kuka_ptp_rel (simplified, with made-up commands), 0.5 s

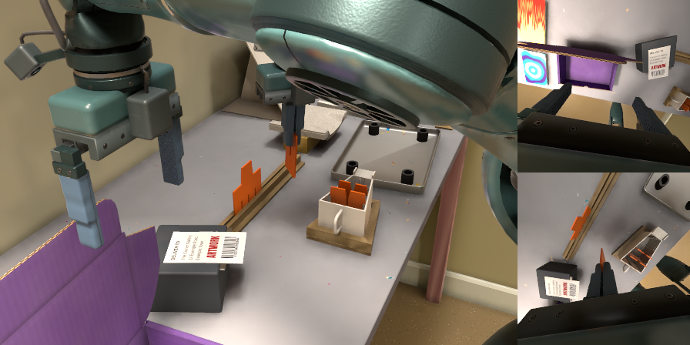R joints 103 23 -98 100 -83 86 -60, 444 -52 186, 8 -4 -100, -69 -72 -3, 2. L joints -28 129 33 101 123 -83 29, 429 331 288, 0 0 -100, 0 -100 0, 110. Torso joints 373. Base. Camera 110 656 555, 43 -76 -48, -88 -47 -4

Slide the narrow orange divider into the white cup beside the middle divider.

R: PTP_REL {A1 0.89, A2 12.31, A3 0.56, A4 17.85, A5 -2.69, A6 -0.40, A7 -14.20}
R: GRIP(0.0)
